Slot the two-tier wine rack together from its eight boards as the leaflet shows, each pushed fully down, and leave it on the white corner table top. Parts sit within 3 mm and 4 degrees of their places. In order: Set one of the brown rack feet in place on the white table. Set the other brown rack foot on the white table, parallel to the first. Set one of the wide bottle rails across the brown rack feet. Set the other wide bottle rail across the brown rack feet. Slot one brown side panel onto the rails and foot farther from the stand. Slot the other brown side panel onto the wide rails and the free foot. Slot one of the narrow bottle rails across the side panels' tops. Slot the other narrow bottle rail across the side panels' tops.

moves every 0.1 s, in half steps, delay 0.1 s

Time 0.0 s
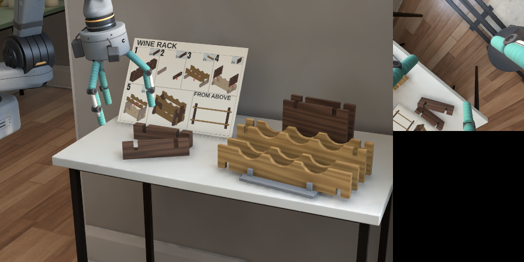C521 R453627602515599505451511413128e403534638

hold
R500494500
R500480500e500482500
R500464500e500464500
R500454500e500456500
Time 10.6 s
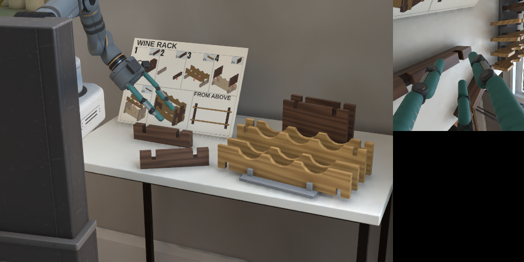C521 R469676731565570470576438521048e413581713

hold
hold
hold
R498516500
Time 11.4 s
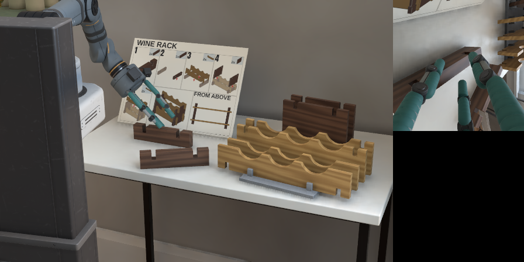C521 R469683732565570469576438519048e414589715

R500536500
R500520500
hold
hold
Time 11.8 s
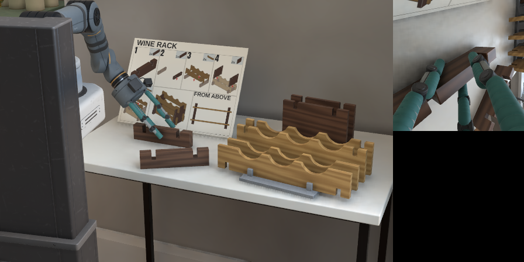C521 R469691732564570469577438519048e414595715

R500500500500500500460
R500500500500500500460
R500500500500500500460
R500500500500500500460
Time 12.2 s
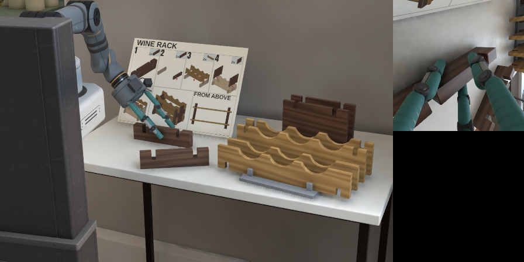C521 R469691732564570469577438519042e414595715

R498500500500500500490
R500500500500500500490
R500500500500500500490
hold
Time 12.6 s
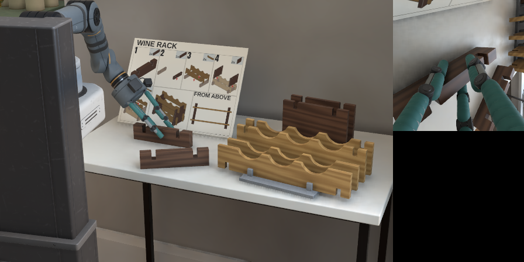C521 R469690732564570469577438519036e414595715

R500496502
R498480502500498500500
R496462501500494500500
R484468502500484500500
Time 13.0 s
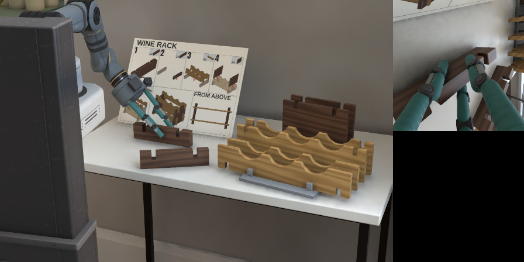C521 R469689732564571470576438519035e414593715

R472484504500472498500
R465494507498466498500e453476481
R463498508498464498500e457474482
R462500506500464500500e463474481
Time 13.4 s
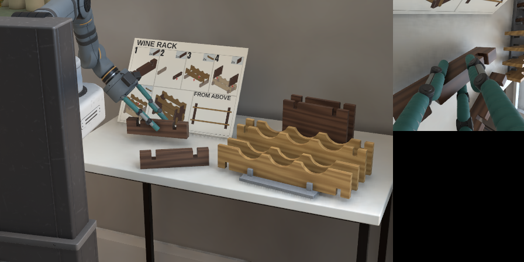C521 R463685733569570483571438533035e407584712

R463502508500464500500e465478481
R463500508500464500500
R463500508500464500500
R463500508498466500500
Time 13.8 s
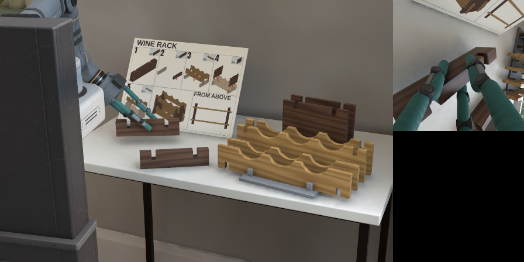C521 R455685735571570503559438552035e399579708

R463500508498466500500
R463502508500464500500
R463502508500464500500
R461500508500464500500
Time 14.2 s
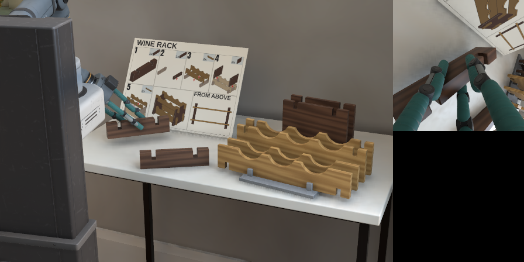C521 R447685736568570522543438566035e395576704

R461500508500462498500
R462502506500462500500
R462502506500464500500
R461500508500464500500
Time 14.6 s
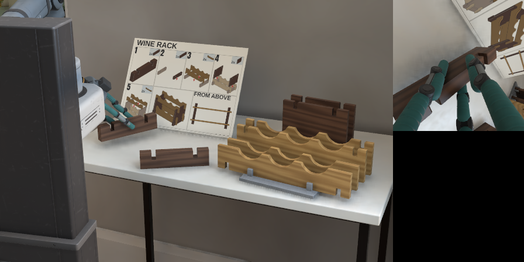C521 R438686738559570540522438575035e394575699

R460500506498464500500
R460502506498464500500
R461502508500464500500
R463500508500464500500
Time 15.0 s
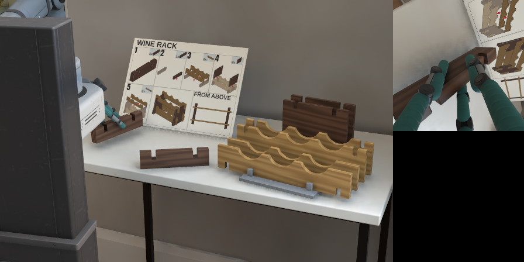C521 R430686739546570555500439579035e395575697

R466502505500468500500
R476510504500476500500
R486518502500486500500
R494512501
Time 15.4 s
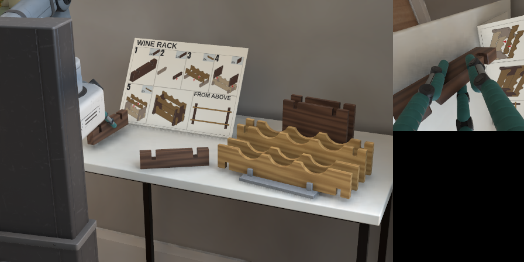C521 R422687741532570564482439577035e399576696

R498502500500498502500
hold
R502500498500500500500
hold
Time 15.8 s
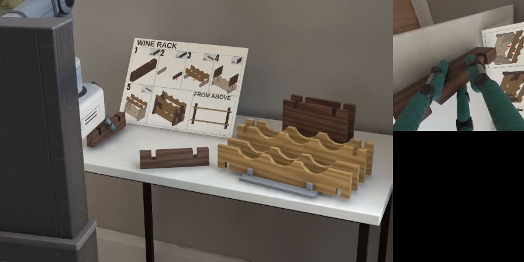C521 R421688741529570565480438576035e401578696

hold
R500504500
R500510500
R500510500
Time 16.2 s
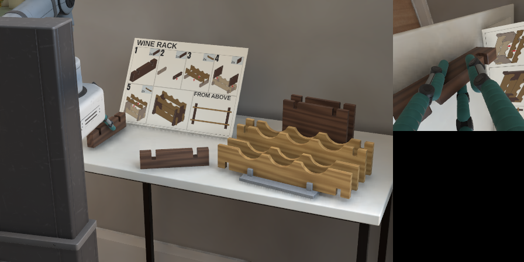C521 R421689741529570565480438576035e401578696

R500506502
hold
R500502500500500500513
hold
